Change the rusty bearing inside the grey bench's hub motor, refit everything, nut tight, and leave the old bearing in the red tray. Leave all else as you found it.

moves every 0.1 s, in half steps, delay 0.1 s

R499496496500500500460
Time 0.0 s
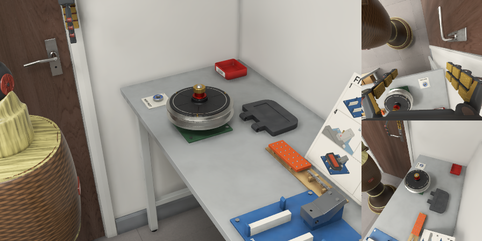C532 R402639622500600500477500597132e380520531

R509496494500500500460
R526496488500498500460
R551498479500496500500
R574498472500496500500
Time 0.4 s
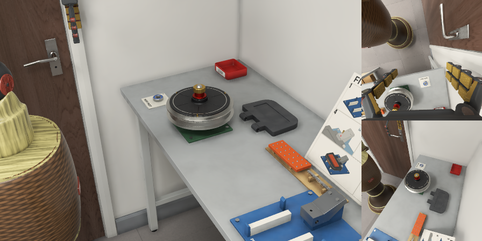C532 R406639620500600500476500597131e381520531

R589498467500496500460
R595498465500494498460
R595498465500494498460
R593496466500494498460
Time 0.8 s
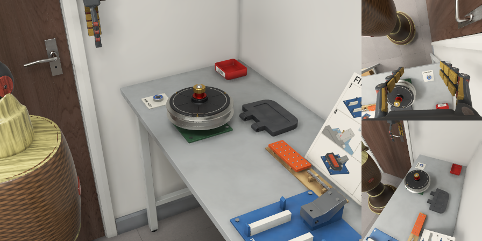C532 R426640614499600500472500596099e385520530

R592496464500494498460
R594498463
R597498465499496496500
R595498465499494496500
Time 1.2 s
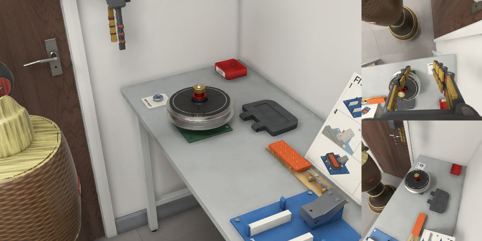C532 R447640607499600500469499595063e392521531

R595498465500494498500
R595498465500494498500
R595498465500494498500
R595498465500496498500
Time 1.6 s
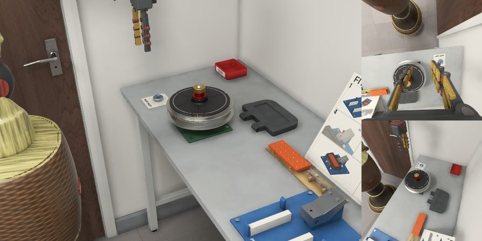C532 R468640600499600500465499594055e401523532

R595498465500496498500
R595498465500494498500
R591496466500494498500
R587496467500494498500
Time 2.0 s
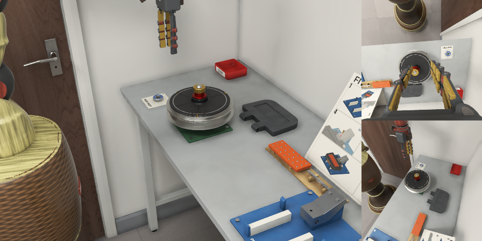C532 R489640593499600500461499592055e412527534

R568498473
R545498482499496496500
R523496491
hold
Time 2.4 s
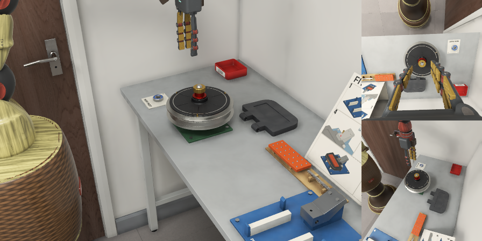C532 R503641588499600500458500591055e421531534

R497496497
hold
hold
hold
hold
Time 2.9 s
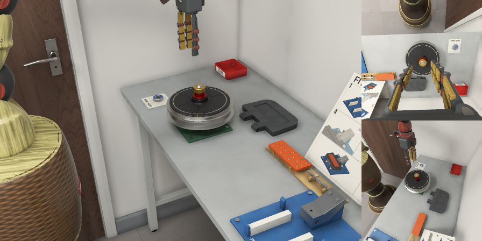C532 R503640588500600500458500591055e421531534

R497494497
hold
R497494495
hold
hold
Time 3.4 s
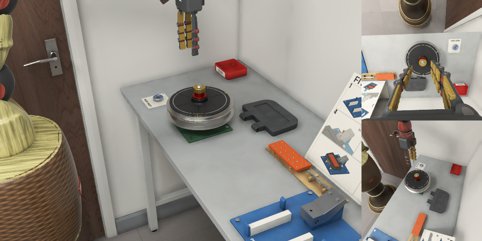C532 R503640588500600500458500591055e421531534

hold
hold
R497496495 B501501500
R496496491 B502503500
R496498489 B502504500
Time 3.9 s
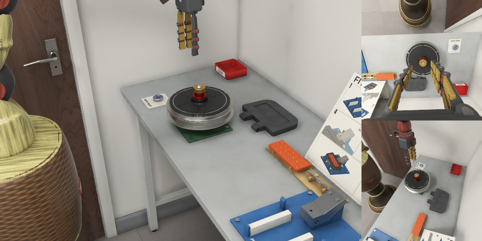C532 R503640588500600500458500591055e421531534

R494498489 B503504500
R493496487 B504505500
R492494483 B504506500
R492496481 B504507500
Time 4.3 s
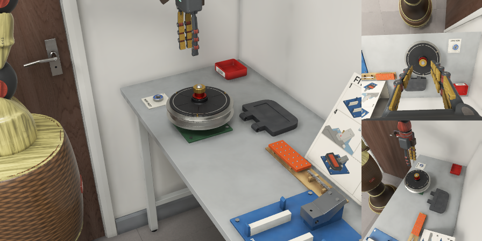C532 R503640588500600500458500591055e421530535

R490496480 B505508500
R489496478 B506509500
R491498475 B507510500
R490496473 B507510500
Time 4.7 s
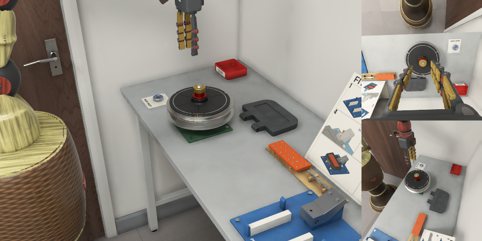C532 R503640588500600500458500591055e420529537

R488496474 B507511500
R486496472 B507511500
R485496470 B508512500
R487496470 B509513500
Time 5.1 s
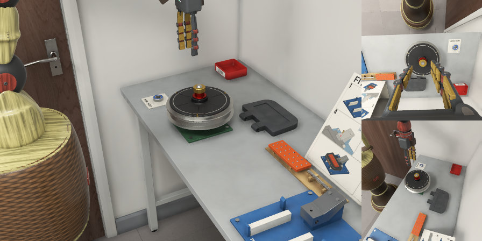C532 R503640588500600500458500591055e419527539

R487498470 B509513500
R487498470 B509513500
R487496466 B509514500
R487494466 B509514500
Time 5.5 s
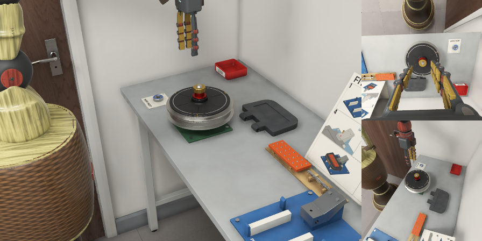C532 R503640588500600500458500591055e419525542

R485496466 B509514500
R484498465 B509514500
R487496466 B509514500
R485498466 B510514500
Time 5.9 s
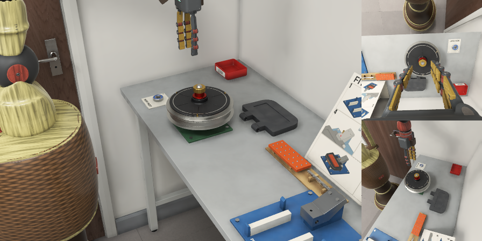C532 R502640588500600500458500591055e418523545

R487496466 B510514500
R487498466 B509514500
R487496468 B509514500
R485496468 B509514500
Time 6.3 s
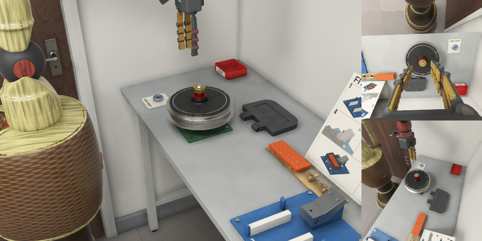C532 R503640588500600500458500591055e417522549

R485496468 B509513501
R487496470 B508513500
R487496470 B508512500
R488498472 B508512500
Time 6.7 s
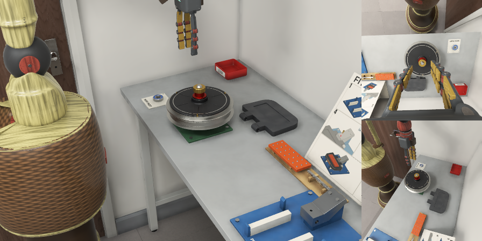C532 R503640588500600500458500591055e416521553

R488498472 B508511500
R488498474 B507510500
R489496476 B506510500
R489496478 B506509500
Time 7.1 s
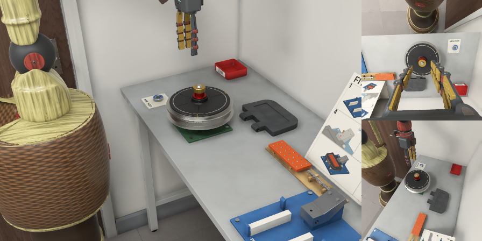C532 R502640588500600500458500591055e416520556

R490496480 B506508500
R494498481 B505507500
R494498483 B504507500
R493498485 B504506500
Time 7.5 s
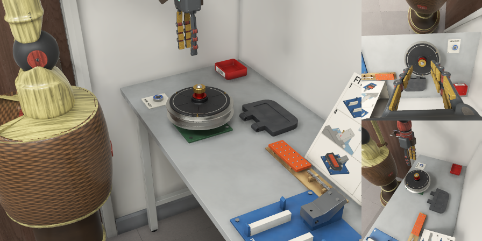C532 R503640588500600500458500591055e415519559

R493496487 B503505500
R496496489 B502504500
R496496491 B502503500
hold
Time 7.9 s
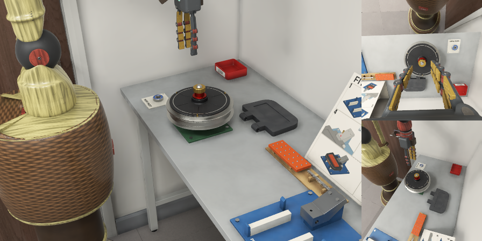C532 R502640588500600500458500591055e415519560

R497498495
hold
R497496497
hold
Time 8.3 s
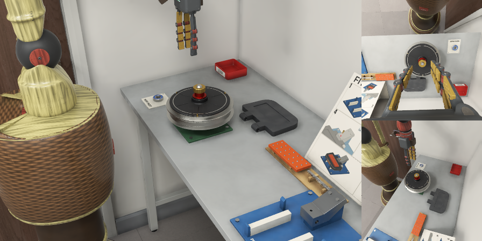C532 R502640588500600500458500591055e415519561

hold
hold
hold
R500500498500502500500
R504516499500510500500
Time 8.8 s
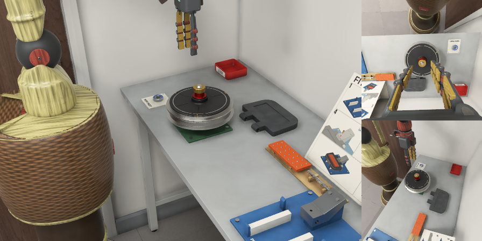C532 R502640588500600500458500591055e415519561

R511540504500520500500
R520568508500528500500
R524588509500534500500
R524598509500538500500
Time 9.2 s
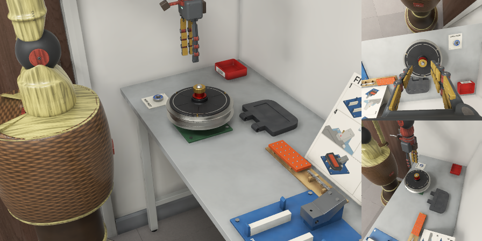C532 R505649590500600499471501596055e422522563

R520594508502540498500
R509578502502540498500
R500558500502538498500
R498540498500532498500
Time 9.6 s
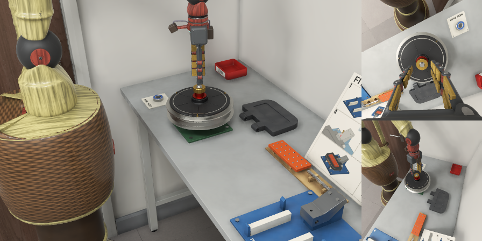C532 R510669592499600499500501600055e436529568

R497530497500524498460
R500516498502514498460
R500504498502504500460
R498498498500500500500
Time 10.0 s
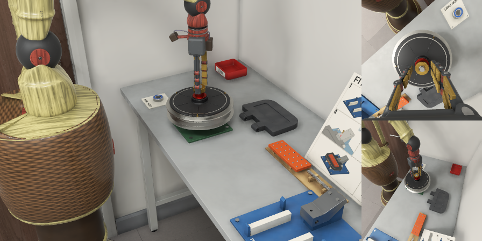C532 R510677592500600500518500598054e440532569

R498498498500500500460
R498498498500500500460
R498498498500500500490
R498498498500500500490
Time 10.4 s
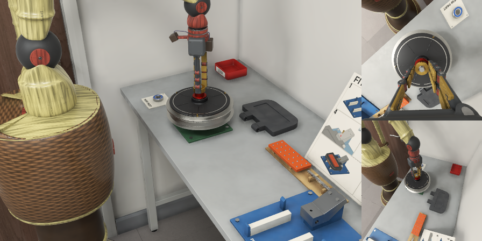C532 R510677592500600500518500598040e441532569

R498498498500500500490
hold
hold
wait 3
R497498497500468500500
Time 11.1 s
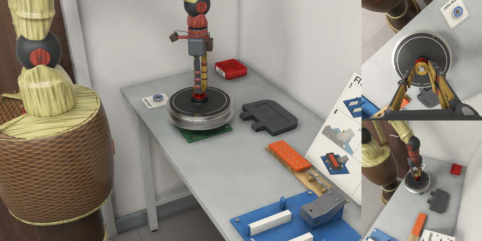C532 R510677592500600499519501598040e441532569

R497498497500434500500
R497498497500410500500
R497498497500396500500
R497498497500390500500
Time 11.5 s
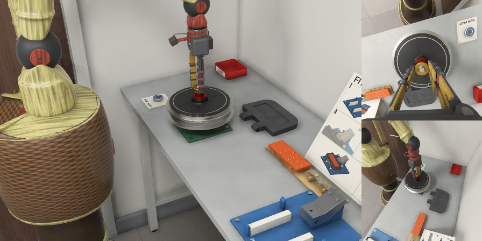C532 R510677592500600499468501595040e440532569

R497498497500390500500
R497498497500392502500
R497498497500392502500
R497498497500392500500
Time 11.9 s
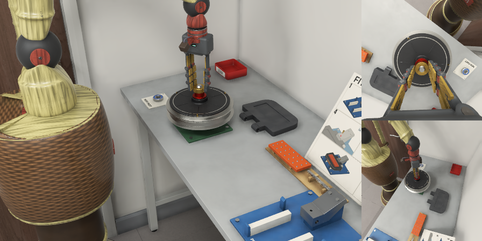C532 R510677592501600499409501541040e440532569

R497498497500392502500
R497498497500390502500
R497498497500390502500
R497498497500392500500
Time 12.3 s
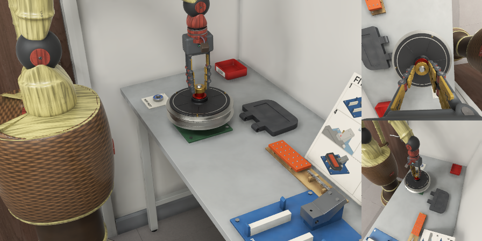C532 R510677592501600500408501461040e440532569

R497498497500392500500
R497498497500392500500
R497498497500394500500
R497498497500410500500
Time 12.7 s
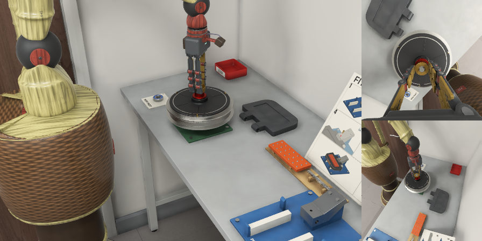C532 R510677592501600500464500407040e440532569

R497498497500430500510
R497498495500456500500
R497498495500476500500
hold
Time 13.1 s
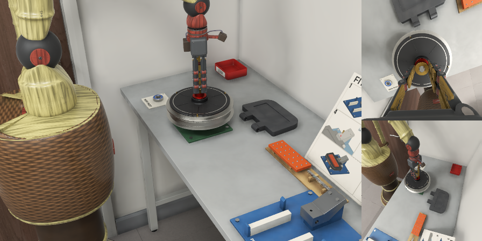C532 R510677592500600500509500400040e440532569

hold
R500496498500500500500
hold
hold
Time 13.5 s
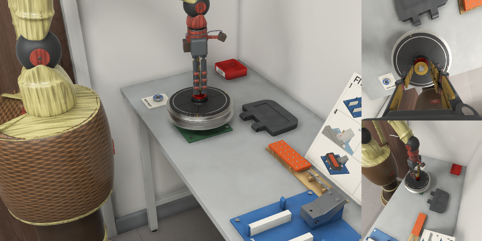C532 R509677592500600500512500401050e440532569

hold
hold
R500496498500532500500
R500494498500566500500
R500496498500588500500
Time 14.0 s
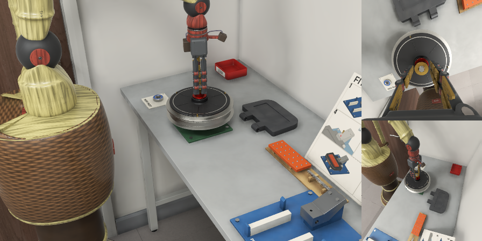C532 R509677592500600500503500400050e440532569

R500496498500600500500
R500498498500606500500
R498496498500608500500
R497496497500608500500
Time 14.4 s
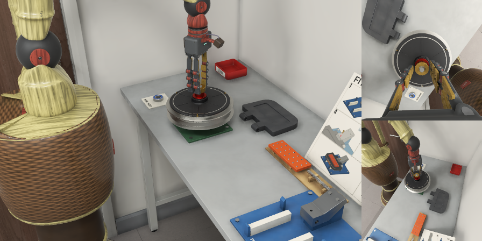C532 R510677592500600500436500423050e440532569

R497496497500608498500
R499498496500608500500
R500498498500608500500
R500498498500608500500
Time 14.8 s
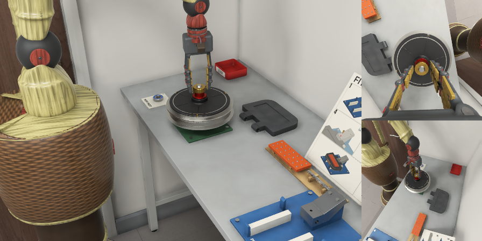C532 R509677592500600500400500494050e440532569

R498496498500608500500
R498496498500608500500
R498496498500608500500
R497498497500608500500
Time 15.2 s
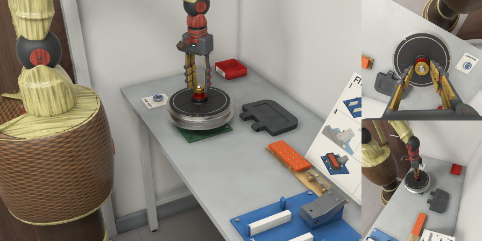C532 R510677592500600500427500569050e440532569

R499496496500608500500
R500496498500608500500
R500496498500608500500
R498498498500608500500
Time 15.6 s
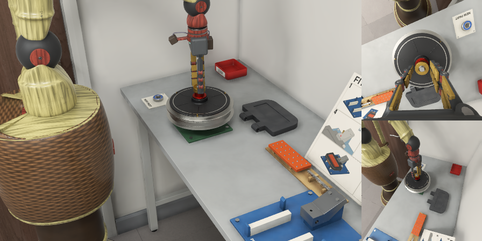C532 R510677592500600500500500600050e440532569

R497498497500608500500
R497496497500608500500
R498496498500608500500
R498496498500606500500
